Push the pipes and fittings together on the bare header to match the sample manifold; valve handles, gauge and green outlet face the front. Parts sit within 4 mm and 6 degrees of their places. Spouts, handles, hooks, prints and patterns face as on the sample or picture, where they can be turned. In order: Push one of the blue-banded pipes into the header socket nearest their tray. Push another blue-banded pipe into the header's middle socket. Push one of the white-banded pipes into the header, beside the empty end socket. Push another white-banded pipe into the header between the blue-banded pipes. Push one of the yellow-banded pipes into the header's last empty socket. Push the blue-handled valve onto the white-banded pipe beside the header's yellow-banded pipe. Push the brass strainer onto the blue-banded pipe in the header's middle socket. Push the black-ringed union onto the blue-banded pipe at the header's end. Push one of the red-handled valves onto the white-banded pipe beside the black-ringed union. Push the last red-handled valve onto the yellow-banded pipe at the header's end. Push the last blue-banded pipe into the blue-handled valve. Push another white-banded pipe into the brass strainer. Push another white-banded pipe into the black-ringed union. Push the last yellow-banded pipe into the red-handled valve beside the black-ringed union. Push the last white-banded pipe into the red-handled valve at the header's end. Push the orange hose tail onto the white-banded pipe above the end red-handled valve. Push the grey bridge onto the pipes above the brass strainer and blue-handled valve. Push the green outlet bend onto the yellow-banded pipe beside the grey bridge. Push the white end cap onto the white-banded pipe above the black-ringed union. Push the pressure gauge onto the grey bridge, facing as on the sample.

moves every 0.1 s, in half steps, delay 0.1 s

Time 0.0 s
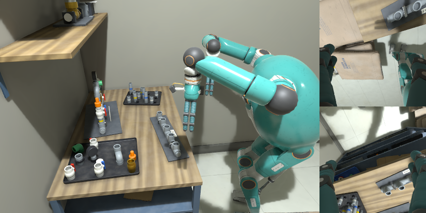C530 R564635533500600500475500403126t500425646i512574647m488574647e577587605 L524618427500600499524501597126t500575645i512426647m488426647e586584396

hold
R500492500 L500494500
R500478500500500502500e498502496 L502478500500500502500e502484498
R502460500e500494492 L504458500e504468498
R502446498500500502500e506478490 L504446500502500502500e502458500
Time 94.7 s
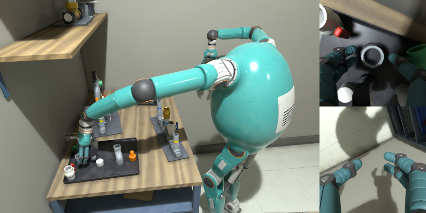C530 R582639618500600500405500532038t500472645i512527647m488527646e656581628 L398681443469594486458500591055t500537645i512464646m488465646e479592434

hold
Lt500496500i500504500m500504500
Lt500488500i500512500m500512500
Lt500488500
Lt500492500i500507500m500507500
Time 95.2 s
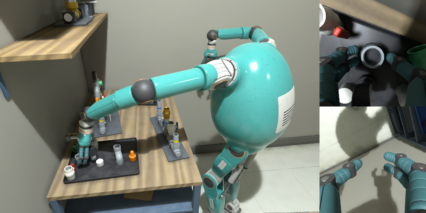C530 R582639619500600500405500532038t500472645i512527647m488527646e656581628 L398681443469594486458500591038t500528646i512472646m488473646e479592434

Lt500492498i500506499m500505499
Lt500480492i500515495m500514495
Lt500469486i500525491m500523492
Lt500470486i500525491m500523492
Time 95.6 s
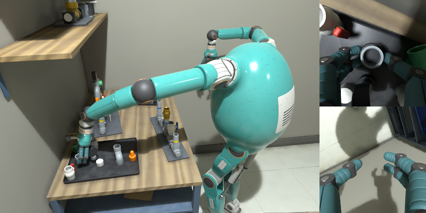C530 R582639618500600500405500532038t500472645i512527647m488527646e656581628 L398681443469594486458500591033t500525645i512473646m488476646e479592434

Lt500469486i500527490m500524491
Lt500470486
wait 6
L500498500
L500488500
L500472500
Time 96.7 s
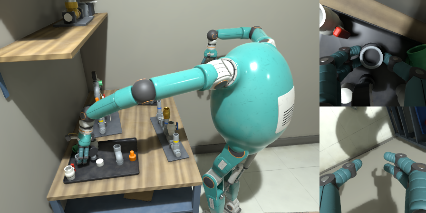C530 R582639618500600500405500532038t500472645i512527647m488527646e656581628 L398681443469594486458500591033t500525644i512473646m488476646e479591433

L502446502
L506424506
L519406517
L537402533500500498500
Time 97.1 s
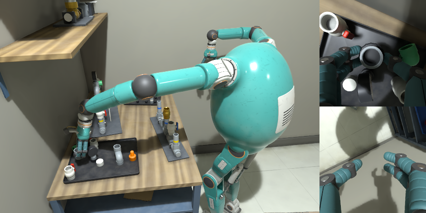C530 R582639618500600500405500532038t500472645i512527647m488527646e656581628 L399667445468594486458500591033t500525644i512473646m488476646e482581429

L558400552
L572406567
L581422575
L585446577500500498500
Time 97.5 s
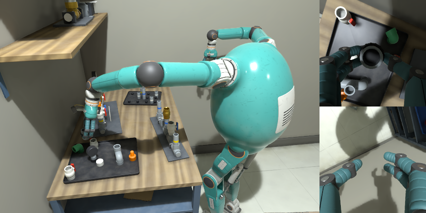C530 R582639618500600500405500532038t500472645i512527647m488527646e656581628 L412646457468594486458500591033t500525644i512473646m488476646e489568423

L585470577
L583490577
L585498579
L585500579500500498500
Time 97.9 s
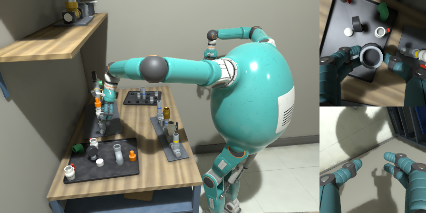C530 R582639618500600500405500532038t500472645i512527647m488527646e656581628 L433640476468594486458500591033t500525644i512473646m488476646e489566423

L585500577
L585500577e475516529
L585500577
L583498579
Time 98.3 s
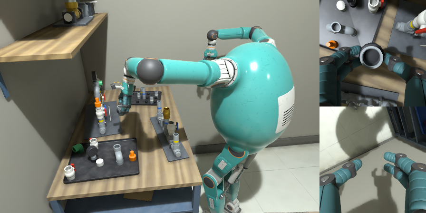C530 R582639619500600500405500532038t500472645i512527647m488527646e656580627 L449640491468594486458499591033t500525644i512473646m488476646e484570430

L585506577
L583498577
L583498575498500498500
L585500575e469530597
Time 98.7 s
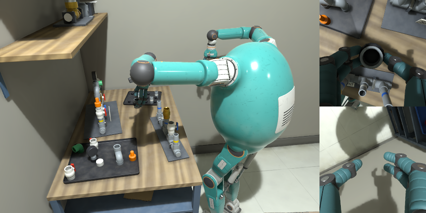C530 R582639619500600500405500532038t500472645i512527647m488527646e656580627 L468640508469594486458500591033t500525644i512473646m488476646e476579446

L585500577
L583500577500500500500e484516609
L577500571e494492606
L568498562500500500500e503470598
